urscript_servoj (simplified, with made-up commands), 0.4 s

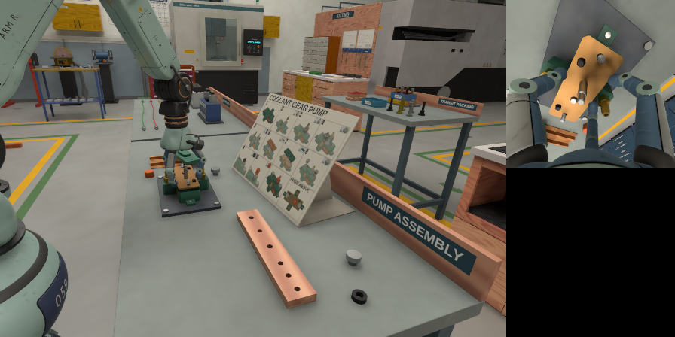R joints -36 22 117 -10 34 -136, 332 252 61, 1 -1 -100, -100 0 -1, 63, tips 0 -47 147, 29 21 145, -29 22 145. Torso joints 274. Base. Camera 263 -536 409, 32 87 -38, 94 -33 2
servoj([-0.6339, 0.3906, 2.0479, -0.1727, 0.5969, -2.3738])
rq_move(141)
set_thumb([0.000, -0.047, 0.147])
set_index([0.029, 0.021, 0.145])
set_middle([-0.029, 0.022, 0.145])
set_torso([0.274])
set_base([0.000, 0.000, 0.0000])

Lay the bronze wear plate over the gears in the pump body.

servoj([-0.6334, 0.3930, 2.0501, -0.1736, 0.5906, -2.3715])
rq_move(166)
set_thumb([0.000, -0.046, 0.147])
set_index([0.029, 0.021, 0.146])
set_middle([-0.028, 0.022, 0.145])
